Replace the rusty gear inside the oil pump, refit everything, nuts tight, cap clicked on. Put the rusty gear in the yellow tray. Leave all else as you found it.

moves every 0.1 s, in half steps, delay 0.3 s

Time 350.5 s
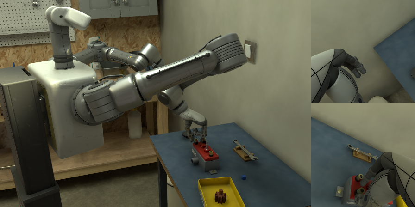C521 R537646529500600500600500491008t516535634i517571637m507547580r489543571e551545474 L517622606500600500404500472068t512492634i525407636m507407635r489457571e418576650

Rt500502499i500495499
Rt501508497i501490496m500500498r500500498
Rt503515495i503484493m500500496r500500497
Rt503517494i503482492r500500497
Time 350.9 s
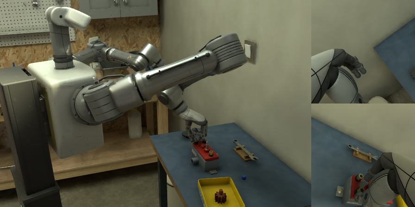C521 R537646529500600500600500491003t516536634i518564637m506547580r489543571e551545474 L517622606500600500404500472068t512492634i525407636m507407635r489457571e418576650

R498496499500508500500t503516495m500500497r500500497
R498496499500546500500m500500497r500500497
R498498499500588500500i502482494m500500497r500500497
R497498500500610500500m500500497r500500497e500538550
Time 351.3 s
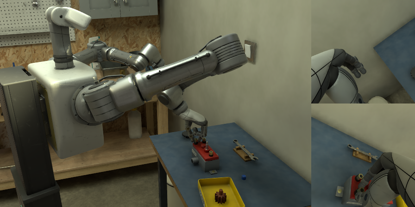C521 R537646529500600500600500491000t517538634i519562636m507547577r489543568e551545475 L517622606500600500404500472068t512492634i525407636m507407635r489457571e418576650

R497498500500612500500t503517494m500500497r500501497
R498498499500612500500i501482493m500500497r500501497
R498498499500614500500m500500497
R498498499502614501500t502517494i502481492m500500497r500501498e508540496
